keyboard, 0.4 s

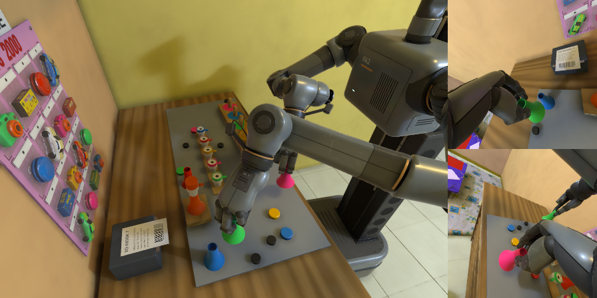R 173 498 495, 0 100 -1, -38 0 -93, 15, tips 17 32 122, 25 63 124, 6 64 124, -13 40 64. L 5 454 296, -1 100 0, 56 0 83, 17, tips 17 -29 124, 25 -63 125, 6 -63 125, -14 -43 56. Base. Camera 626, -2 65 76, 100 3 0

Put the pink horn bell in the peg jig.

R> a58 r25 w72 e5 x15 thumb -1 -3 1 index 0 2 0 middle 0 1 1 ring 0 0 -4 L> d7 r6 w80 e16 x15 thumb -1 -1 -1
